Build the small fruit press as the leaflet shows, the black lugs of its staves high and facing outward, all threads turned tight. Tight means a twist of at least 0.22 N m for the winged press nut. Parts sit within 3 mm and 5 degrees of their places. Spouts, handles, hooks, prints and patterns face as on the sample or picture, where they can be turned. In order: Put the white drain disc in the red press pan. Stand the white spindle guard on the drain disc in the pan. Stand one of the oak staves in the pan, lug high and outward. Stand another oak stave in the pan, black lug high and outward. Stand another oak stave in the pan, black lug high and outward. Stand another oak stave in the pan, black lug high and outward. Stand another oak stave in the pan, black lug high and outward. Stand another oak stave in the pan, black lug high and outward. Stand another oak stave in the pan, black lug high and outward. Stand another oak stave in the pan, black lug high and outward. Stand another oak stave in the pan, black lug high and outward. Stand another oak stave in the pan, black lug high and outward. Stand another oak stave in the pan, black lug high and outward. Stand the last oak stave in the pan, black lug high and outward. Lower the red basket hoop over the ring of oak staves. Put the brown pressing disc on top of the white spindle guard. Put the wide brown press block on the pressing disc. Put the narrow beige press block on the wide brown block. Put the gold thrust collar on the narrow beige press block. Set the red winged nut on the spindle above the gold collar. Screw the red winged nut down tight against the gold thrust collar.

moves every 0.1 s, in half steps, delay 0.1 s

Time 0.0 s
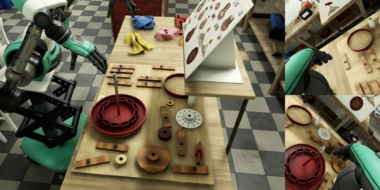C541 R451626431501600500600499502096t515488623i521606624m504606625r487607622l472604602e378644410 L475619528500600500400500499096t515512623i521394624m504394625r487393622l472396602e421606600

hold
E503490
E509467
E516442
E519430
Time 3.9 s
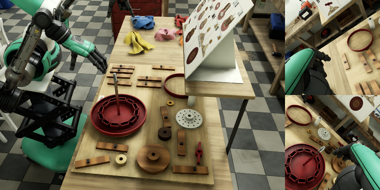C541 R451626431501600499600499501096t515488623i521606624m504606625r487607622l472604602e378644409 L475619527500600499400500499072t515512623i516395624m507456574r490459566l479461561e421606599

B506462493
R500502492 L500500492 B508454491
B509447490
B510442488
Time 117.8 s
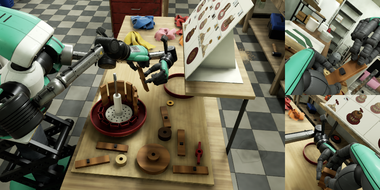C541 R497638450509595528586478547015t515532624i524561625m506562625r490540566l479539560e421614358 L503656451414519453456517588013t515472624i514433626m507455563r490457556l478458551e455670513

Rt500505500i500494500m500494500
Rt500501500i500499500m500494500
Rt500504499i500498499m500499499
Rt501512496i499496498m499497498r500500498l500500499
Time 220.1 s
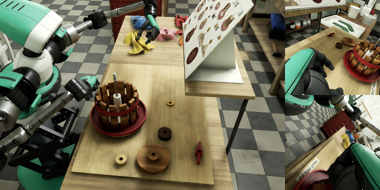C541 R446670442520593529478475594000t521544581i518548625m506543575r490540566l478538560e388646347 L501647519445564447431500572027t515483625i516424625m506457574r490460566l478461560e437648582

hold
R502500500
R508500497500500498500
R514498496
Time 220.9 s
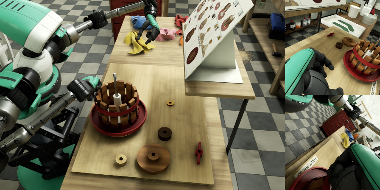C541 R449670442521593529478475594000t521544581i518548625m506543575r490540566l478538560e389646347 L501647519445564447431500572027t515483625i516424625m506457574r490460566l478461560e437648582

R502500500500502500500
hold
R492498501
R488498501
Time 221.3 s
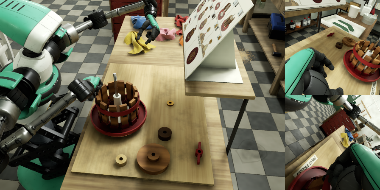C541 R450670442521593529479475595000t521544581i518548625m506543575r490540566l478538560e389646348 L501647519445564447431500572027t515483625i516424625m506457574r490460566l478461560e437648582

R490500501
hold
R498500500
hold
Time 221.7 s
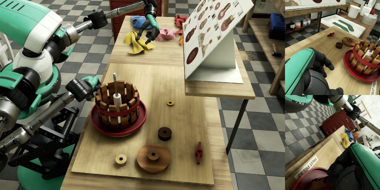C541 R448670442521593529479475595000t521544581i518548625m506543575r490540566l478538560e388646347 L501647519445564447431500572027t515483625i516424625m506457574r490460566l478461560e437648582

hold
R492482501e494488503
R482462502
R472446505
R464444506
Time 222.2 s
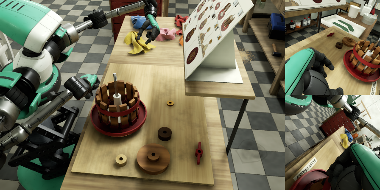C541 R446666442522593529479475595000t521544581i518548625m506543575r490540566l478538560e387645347 L502647519445564447431500572027t515483625i516424625m506457574r490460566l478461560e437648582

R466450506
R470464505
R482482504
R492494501
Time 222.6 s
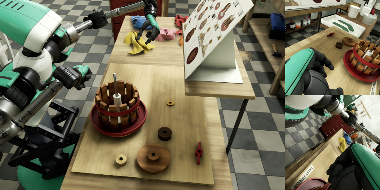C541 R440657443522593529479475595000t521544581i518548625m506543575r490540566l478538560e385643347 L501647519445564447431500572027t515483625i516424625m506457574r490460566l478461560e437648582

hold
hold
hold
Rt499500508i498508502
Rt497492529i497527504
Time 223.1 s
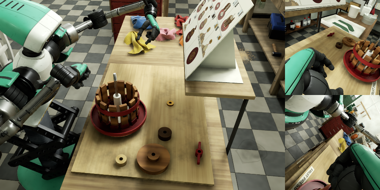C541 R439656443521593529479475595000t521544581i517548625m506543575r490540566l478538560e385643347 L501647519445564447431500572027t515483625i516424625m506457574r490460566l478461560e437648582

Rt495468543i497545502l501500500
Rt495449534i498545498
Rt497454515i501533495
Rt499471500i501516496
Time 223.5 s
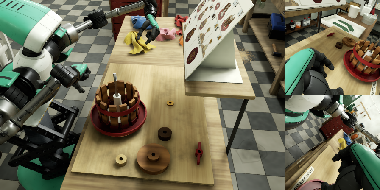C541 R439656443521593529479475595048t516507626i514595627m506543575r490540566l478538560e385643347 L501647519445564447431500572027t515483625i516424625m506457574r490460566l478461560e437648582

Rl501501500
hold
hold
R509484493502504504500t499506501i500497501
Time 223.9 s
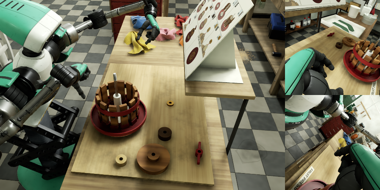C541 R439656443521593529479475595071t516489623i515605624m506543575r490540566l479539560e385643347 L501647519445564447431500572027t515483625i516424625m506457574r490460566l478461560e437648582

R522474483503512508500t500512501i500492501
R544480465504524516500t500515501i500489502
R564494447506536521500t500512500i500488500
R577504435509544525500t500501500i500497500
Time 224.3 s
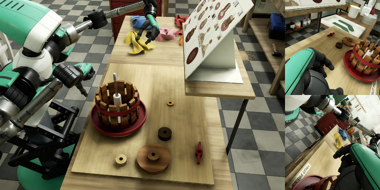C541 R445652439517594529493472596053t516502625i515596626m506543575r490540566l479539560e385643347 L501647519445564447431500572027t515483625i516424625m506457574r490460566l478461560e437648582

R581506433509546527500t500507500i500492500m500500499r500500499l500500499
R581510433507546527500t500503500i500498500m501500500r501500500
R581516433507546527500i500495500r501500500
R581522433507546527500t500504500i500495500r500501500e506498503
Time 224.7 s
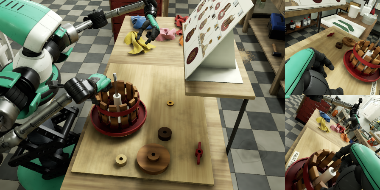C541 R461654425508595531529468590043t515508625i515588626m506543574r490540566l479539559e385645347 L501647519445564447431500572027t515483625i516424625m506457574r490460566l478461560e437648582

R579528433507546527500t500513499i500487500m500500497r499500498l500500498e510494503
R579532435507546525500t500502500i500498500m499500500r499500500l500500501e512496503
R579534435507546525500t500496500i500503500e521498504
R577538435507546525500e525498505
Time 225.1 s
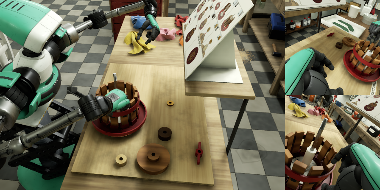C541 R478660411500593536562472573033t515514624i515581626m506543573r490540565l479539559e388645347 L501647519445564447431500572027t515483625i516424625m506457574r490460566l478461560e437648582

R576542437507544525500e527496507
R574548439507542525500e531496509
R572552440507542523500e535496510
R572554440507542523500e536494514
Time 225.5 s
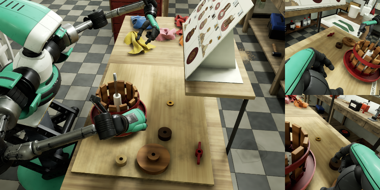C541 R493669398494591542586483548042t515508624i515586626m506543574r490540566l478539560e394644349 L501647519445564447431500572027t515483625i516424625m506457574r490460566l478461560e437648582

R570556442507540523500
R564556445504538522500
R557556451504534518500
R537552470503522512500
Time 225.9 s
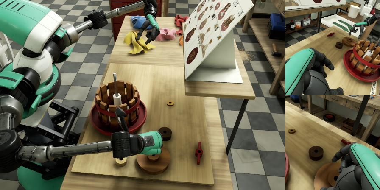C541 R507680386492587548597497522042t515508624i515586626m506543574r490540566l478539560e403643352 L501647519445564447431500572027t515483625i516424625m506457574r490460566l478461560e437648582

R515546488501510506500
R504526498
R500508500
hold
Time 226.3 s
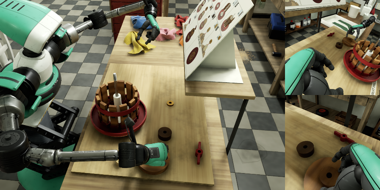C541 R511688383492586550599501515042t515508624i515586626m506543574r490540566l478539560e407645353 L501647519445564447431500572027t515483625i516424625m506457574r490460566l478461560e437648582

hold
R500506502500500498500t500503500i500498500
R502514502
R500522502t500511500i500490500m500500498r500500498l500500498
R500524500t499500500i499500500m501500500r501500500l501500500
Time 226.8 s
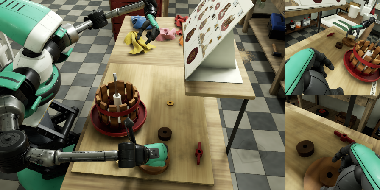C541 R511689384493587549599500515039t515510624i515584626m506543574r490540566l478539560e406646353 L501647519445564447431500572027t515483625i516424625m506457574r490460566l478461560e437648582

R500522500t500508499i500492499m500500499r500500499l501500499
R500514500t500497500i500503500m500500501r500500501l500500501
hold
Ri500504500
